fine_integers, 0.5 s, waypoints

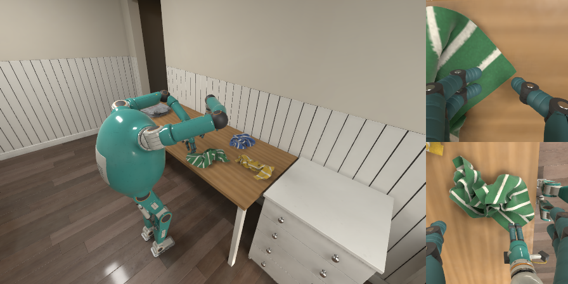R 451 -170 1062, 1 0 -100, -100 1 -1, 126, tips 0 -75 146, 12 74 147, -12 74 146. L 400 -6 840, 0 -1 -100, 5 100 -1, 37, tips 0 27 146, 12 -27 147, -12 -27 146. Base. Camera -320 -978 1666, 60 60 -52, 73 -69 5
45058,-17027,106240,-22101,22287,-90,12610,0,-7539,14552,1151,7443,14698,-1151,7366,14635,39988,-649,83961,853,31355,-83,3718,0,2700,14560,1152,-2711,14657,-1151,-2745,14645,0,0,0

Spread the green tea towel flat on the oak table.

45063,-17048,106232,-22099,22289,-86,12610,0,-7530,14557,1152,7358,14674,-1152,7295,14657,39858,-681,83281,769,31401,-192,3470,0,2637,14565,1151,-2537,14651,-1152,-2537,14646,-11,7,-1
